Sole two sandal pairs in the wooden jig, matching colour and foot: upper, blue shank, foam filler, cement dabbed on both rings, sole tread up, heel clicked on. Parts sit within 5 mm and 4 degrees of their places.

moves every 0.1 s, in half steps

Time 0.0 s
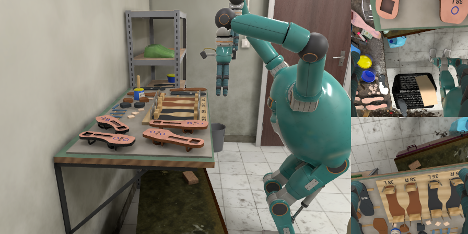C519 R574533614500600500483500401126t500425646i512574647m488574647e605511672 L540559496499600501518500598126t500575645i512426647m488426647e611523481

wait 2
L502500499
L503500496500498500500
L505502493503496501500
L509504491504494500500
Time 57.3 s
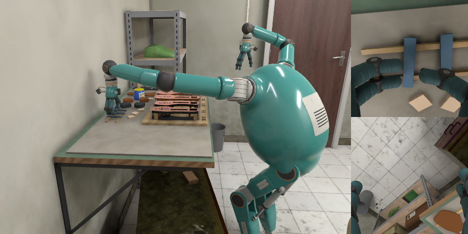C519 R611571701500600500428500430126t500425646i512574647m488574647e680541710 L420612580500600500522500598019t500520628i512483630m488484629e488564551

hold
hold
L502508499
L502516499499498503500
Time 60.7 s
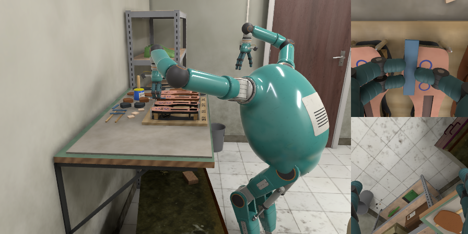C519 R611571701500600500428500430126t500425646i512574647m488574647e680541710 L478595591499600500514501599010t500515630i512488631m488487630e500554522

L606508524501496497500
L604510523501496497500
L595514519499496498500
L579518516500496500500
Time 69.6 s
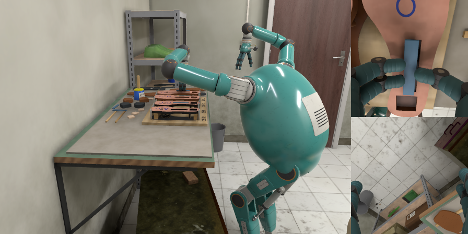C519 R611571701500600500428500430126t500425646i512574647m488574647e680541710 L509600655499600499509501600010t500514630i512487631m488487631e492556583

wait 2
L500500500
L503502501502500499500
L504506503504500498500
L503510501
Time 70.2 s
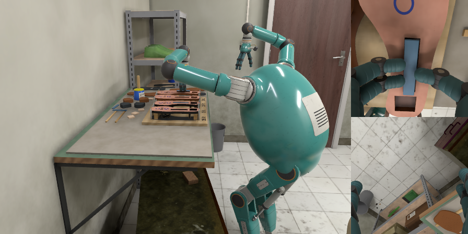C519 R611571701500600500428500430126t500425646i512574647m488574647e680541710 L510601655500600501509499600010t500514630i512487631m488487631e492557583

L500512500
L500512500
L500508500
L500500500
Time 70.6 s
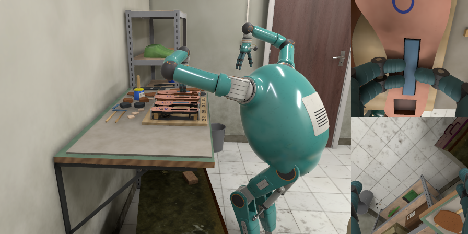C519 R611571701500600500428500430126t500425646i512574647m488574647e680541710 L510602655500600501509499600010t500515629i512488630m488487630e491558583

hold
hold
hold
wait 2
Lt500497499i500503499m500502499
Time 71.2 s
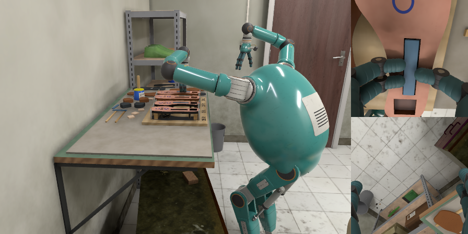C519 R611571701500600500428500430126t500425646i512574647m488574647e680541710 L510602655500600501509499600010t500515629i512488631m488487630e491558583

L500496500t500499500i500501500m500501500
L499488498t500501500i500499500m500499500
L495478496500498500500t500503500i500497500m500497500
L478474480500490500500t500505500i500495500m500495500
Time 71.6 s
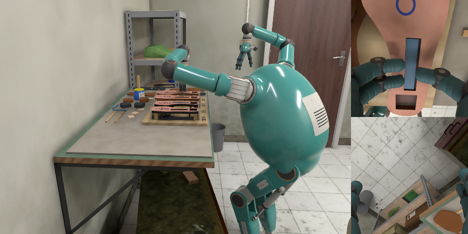C519 R611571701500600500428500430126t500425646i512574647m488574647e680541710 L509599654500600501508499600013t500517630i512486631m488486630e492556583

L459474463500482500500t500511500i500488500m500488500
L445484448500474500500t500511501i500488500m500488500
L434492441500470500500
L428498434500468500500
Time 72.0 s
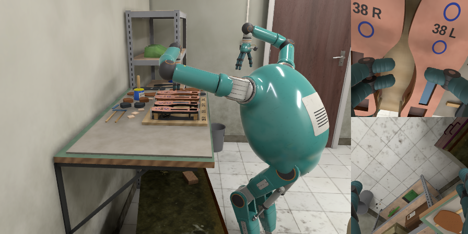C519 R611571701500600500428500430126t500425646i512574647m488574647e680541710 L496596643500600501488499599036t500528631i512474631m488474631e490555571

L428498434500466500500t500501500i500498500m500498500
L431498435500466500500t500500499
L431496435500466500500t500500499
L428496434498468501500
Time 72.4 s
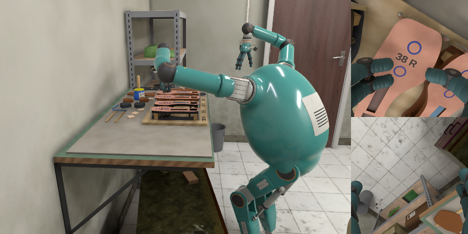C519 R611571701500600500428500430126t500425646i512574647m488574647e680541710 L480595628500600502463499593038t500528630i512473631m488473631e489556557

L428498434498468501500e507492451
L429498436500468500500
L430500438500468500500
L432514437500468500500
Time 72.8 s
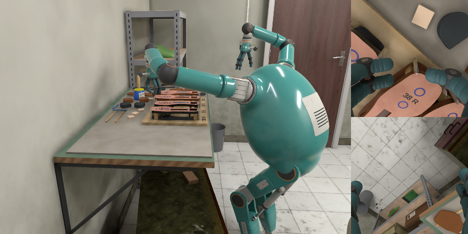C519 R611571701500600500428500430126t500425646i512574647m488574647e680541710 L464595614500600501442499581038t500528630i512473631m488473631e490555547

L433530439500468500500
L434544442498470501500
L439554447498472501500
L446554452500476500500
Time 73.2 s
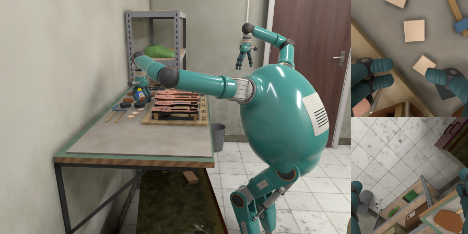C519 R611571701500600500428500430126t500425646i512574647m488574647e680541710 L450606602500600501425500566038t500528630i512473631m488473631e491558540

L455546459501480502500
L470534471499486503500
L482524484498492501500
L493512495500496500500
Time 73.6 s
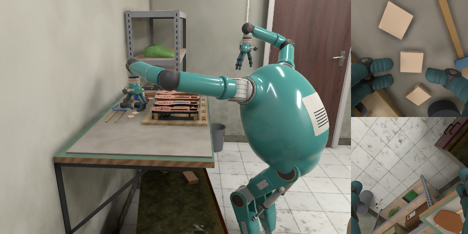C519 R611571701500600500428500430126t500425646i512574647m488574647e680541710 L444612596500600500419500559038t500528630i512473631m488473631e492560538

hold
hold
hold
hold
L497508499
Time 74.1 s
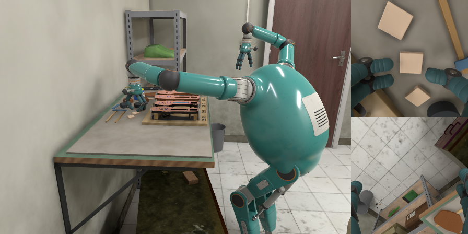C519 R611571701500600500428500430126t500425646i512574647m488574647e680541710 L444613597499600501419499559038t500528630i512473631m488473631e492560538

L493518499498500501500
L496522500
L498518501
L500510500
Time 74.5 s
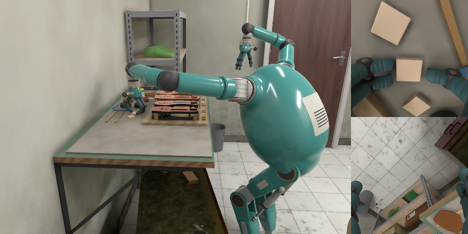C519 R611571701500600500428500430126t500425646i512574647m488574647e680541710 L443617596499600500419499559038t500528630i512473631m488473631e491561538

hold
hold
L500502500502498499500t500496500i500504500m500504500
Lt500495500i500505500m500505500
L500502500i500505500m500505500
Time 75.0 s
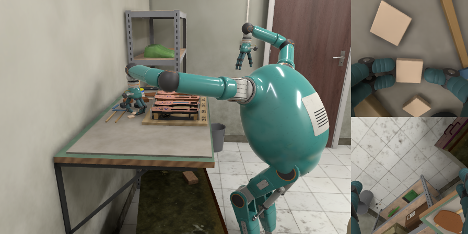C519 R611571701500600500428500430126t500425646i512574647m488574647e680541710 L444617596500600501419499558032t500525630i512476631m488476631e491561538

Lt500497500i500505500m500505500
Li500504500m500504500
Lt500498500
Lt500497500m500502500
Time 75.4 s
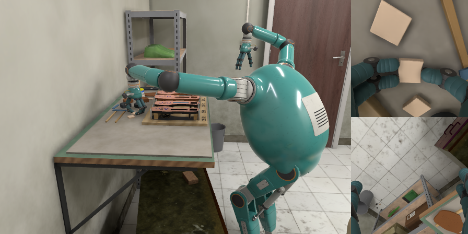C519 R611571701500600500428500430126t500425646i512574647m488574647e680541710 L444617596500600501419499558025t500523630i512480631m488480631e491561538

Lt500501500m500501500
Lt500501500i500501500
Li500502500m500501500
Lt500499500
hold
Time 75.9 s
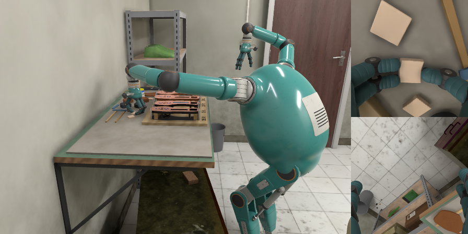C519 R611571701500600500428500430126t500425646i512574647m488574647e680541710 L444617596499600501419499558024t500523630i512482631m488481631e491561538

Lm500501500
L500498500
L501488502m500501500
L504474503500502500500
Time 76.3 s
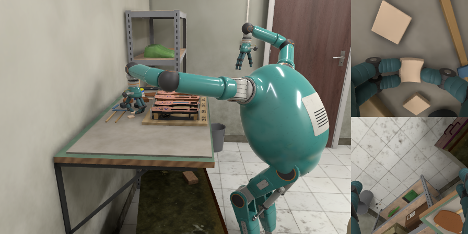C519 R611571701500600500428500430126t500425646i512574647m488574647e680541710 L444615597499600501419499558023t500522630i512482631m488482631e491561538

L518454513500508500500i500501500m500501500
L536438524500512500500
L550432534500518500500m500501500e501476511
L561436542500522500500t500499500e502474512
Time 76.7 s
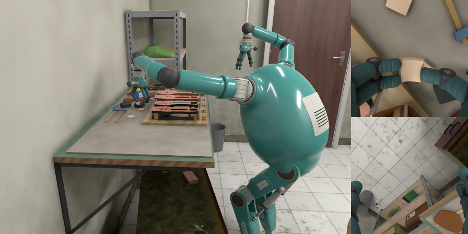C519 R611571701500600500428500430126t500425646i512574647m488574647e680541710 L452602602499600501426499567023t500522630i512482631m488482631e492558539

L569446547500526500500t500499499i500501499
L574458548499528498500m500501500
L576472552499528498500
L580488555500528500500t500499500i500501500
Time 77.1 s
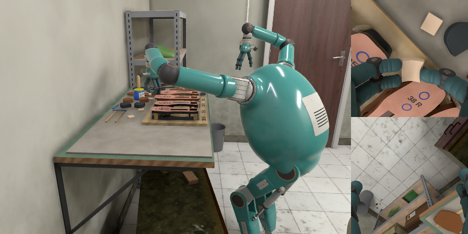C519 R611571701500600500428500430126t500425646i512574647m488574647e680541710 L469594614499600501441499581021t500521629i512483630m488483631e491555543

L581498556500530500500
L581502556499530498500
L581504556499530498500
L582504555500530500500
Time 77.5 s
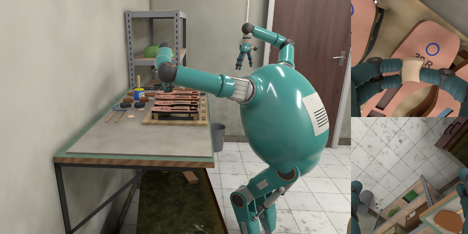C519 R611571701500600500428500430126t500425646i512574647m488574647e680541710 L487594626499600500461500592021t500521630i512483630m488483631e490555551

L582502555500530500500m500501500e497492554
L581502556502530499500
L581502556502530499500
L581504556499530498500i500501500
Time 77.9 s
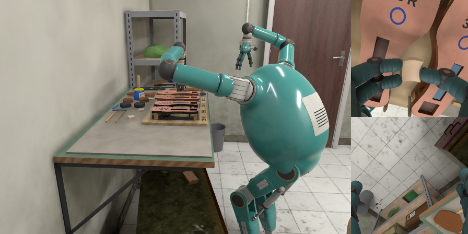C519 R611571701500600500428500430126t500425646i512574647m488574647e680541710 L505595638499600501483499599020t500521630i512483630m488484631e489554564

L581504556499530498500t500499500
L580504555500530500500
L573506551502526499500
L562512543502522499500e515496558
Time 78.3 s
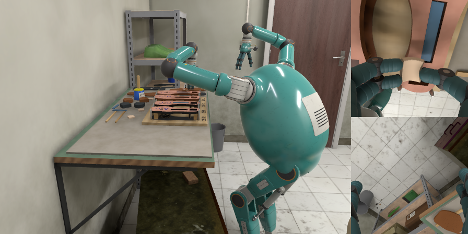C519 R611571701500600500428500430126t500425646i512574647m488574647e680541710 L522596649500600501504499600020t500521630i512484631m488484631e492554580

L540520528500516500500
L518524513
L504518503
L500506500502500499500
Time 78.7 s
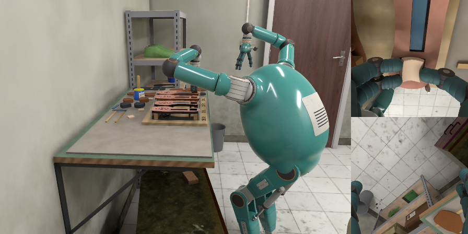C519 R611571701500600500428500430126t500425646i512574647m488574647e680541710 L526600652500600500509500600020t500521630i512484630m488484631e493555586

hold
hold
hold
L502504499
L506506499499500498500
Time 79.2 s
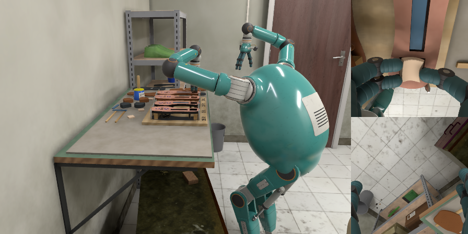C519 R611571701500600500428500430126t500425646i512574647m488574647e680541710 L526600652500600501509499600020t500521630i512484630m488484631e493555585

L504508500
L502510499
L500512500m500501500
L500510500
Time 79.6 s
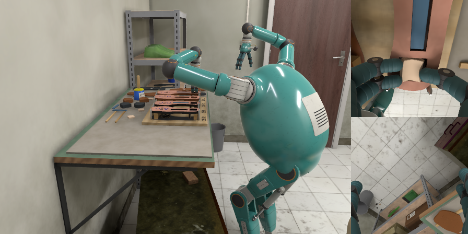C519 R611571701500600500428500430126t500425646i512574647m488574647e680541710 L527602652501600501509499600020t500520630i512484630m488484631e493556585

L500500500t500499500
hold
Li500501500
hold
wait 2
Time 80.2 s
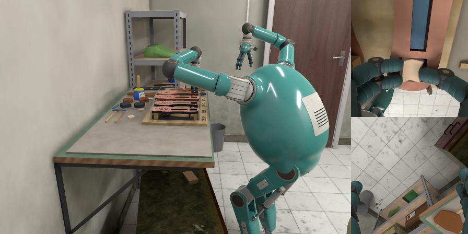C519 R611571701500600500428500430126t500425646i512574647m488574647e680541710 L527602652501600501509499600019t500520630i512485631m488484631e493556585

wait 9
Rt500503500i500497500m500497500 L500500500
R500498500t500512500i500489500m500489500 L500498500t500501500i500498500m500499500
Ri500488500m500488500 Lt500504500i500494500m500494500
Rt500510499i500489499m500489499 L500498500t500506500i500491500m500491500
Rt500507499i500490499m500490499 L499490498t500505500i500492500
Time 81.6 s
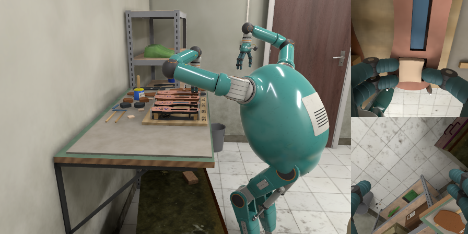C519 R611571701500600500428500430104t500439646i512559647m488559647e680541710 L527602652501600500509499600029t500525630i512478631m488478631e493556585

Rt500506500i500489500m500489500 L497476495m500495500
Rt500506500i500488500m500488500 L493458479
Rt500506500i500487497m500487497 L488446457
Rt500508500i500488493m500488493 L482444433
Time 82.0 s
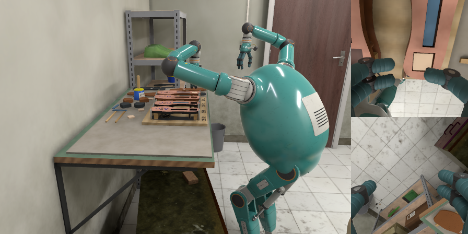C519 R611571701500600500428500430081t500446645i512544645m488544645e680541710 L525592645501600501509499600035t500527630i512475631m488475631e492553581

Rt500508500i500487486m500487486 L475446416
Rt500509498i500488487m500488487 L471448409
Rt500509494i500490491m500490491 L473448408
Rt500509491i500497497m500497497 L473448408
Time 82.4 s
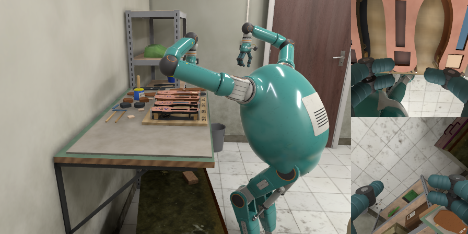C519 R611571701500600500428500430054t500458642i512529631m488529631e680541710 L518580625500600501509499600035t500527630i512474631m488474631e491549562

Rt500511487i500497499m500497499 L474448410
Rt500511489 L476452418e514486422
Rt500509496 L480460429
Rt500504503i500493498m500493498 L484472450
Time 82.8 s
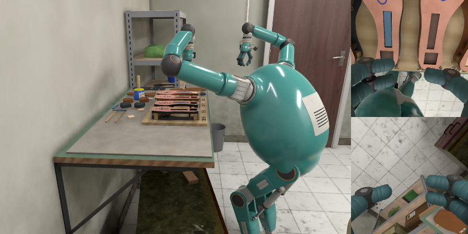C519 R611571701500600500428500430040t500470631i512527630m488527630e680541710 L513571608500600501509499600035t500527630i512474631m488474631e494546545

Rt500496502i500499500m500499500 L491484471
Rt500499498i500501501m500501501 L495494487500502500500
Rt500501496i500503501m500503501
hold
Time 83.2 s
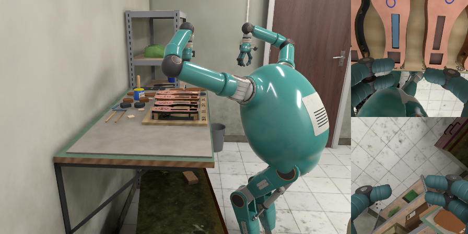C519 R611571701500600500428500430039t500470630i512527631m488527631e680541710 L512569606500600501510499600035t500527630i512474631m488474631e495546541

Rt500502499
B500500501
B501499508
B502497521
B503495536
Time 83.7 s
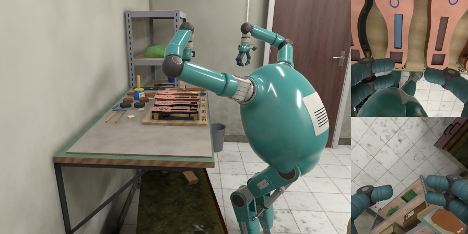C519 R607571701500600500430500428039t500471630i512527631m488527631e676541713 L512569603500600501507499600035t500527630i512474631m488474631e496546538

B505494550
B506493560
B507492567
B507492571
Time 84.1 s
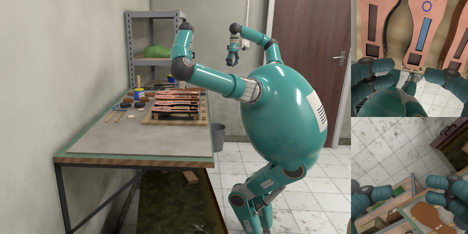C519 R588571700500600500444500417039t500471630i512527631m488527631e654541723 L511569587500600501490499599035t500527630i512474631m488474631e507546520

B507492571
B506492568
B505493561
B505494551
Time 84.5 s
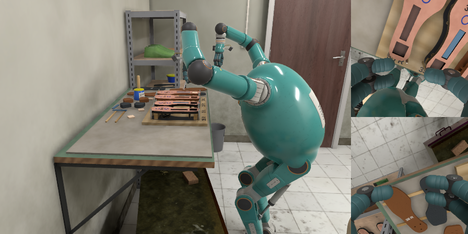C519 R566571695500600500462500408039t500471630i512527631m488527631e625541731 L514569568500600501469499595035t500527630i512474631m488474631e523546502

B504495538
B502497523
B501499510
B500499510
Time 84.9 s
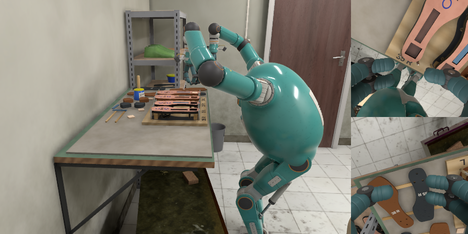C519 R557571691500600500470500405039t500471630i512527631m488527631e614541732 L516569561500600501462499592035t500527630i512474631m488474631e530546496

B500497521
B501494537
B502492551
B502491562
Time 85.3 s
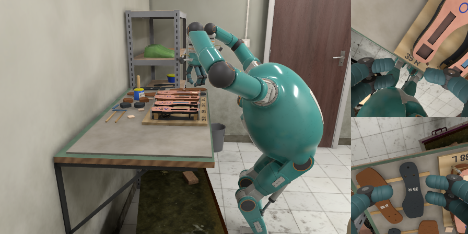C519 R549571686500600500479500402039t500471630i512527631m488527631e601541732 L520569552500600501453499588035t500527630i512474631m488474631e541546489

B502490568
B502489571
B502489571
B502490567
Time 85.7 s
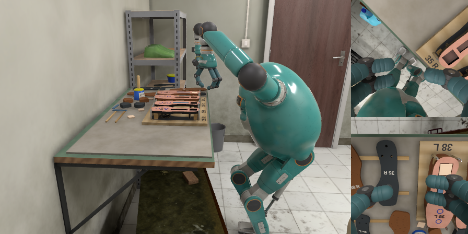C519 R532571673500600500501500400039t500471630i512527631m488527631e573541729 L532569536499600501435499576035t500527630i512474631m488474631e566546478

B502491559
B501493549
B501495537
B501497522
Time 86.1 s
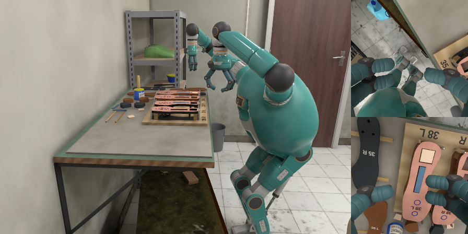C519 R521571661500600500516500401039t500471630i512527631m488527631e553541723 L543569526499600501424499565035t500527630i512474631m488474631e586546474

B500498510
B499498511
B499497523
B498495539
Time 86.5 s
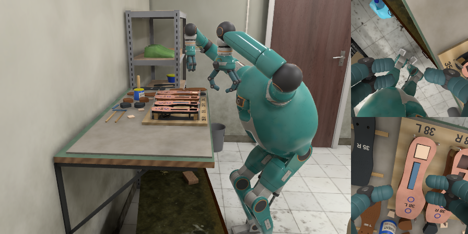C519 R519571657500600500521500402039t500471630i512527631m488527631e548541720 L547569523499600501421499562035t500527630i512474631m488474631e592546473

B497492552
B497490562
B497490569
B497490572
